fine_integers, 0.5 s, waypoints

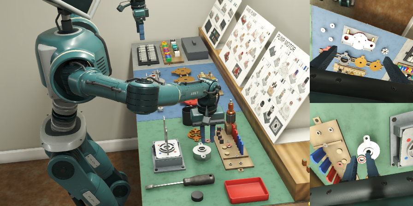R 468 -283 80, 1 7 -100, -100 9 0, 21. L 327 349 302, 0 0 -100, 0 100 0, 110. Base. Camera 153 -1460 845, 10 89 -45, 98 -15 -8
46793,-28339,8013,-20816,22730,725,2093,32683,34926,30229,-1,-31409,7,11000,0,0,0

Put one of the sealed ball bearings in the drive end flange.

36151,-26263,10751,-20808,22751,796,1620,32670,34930,30259,-7,-31417,-5,11000,-11,-18,0
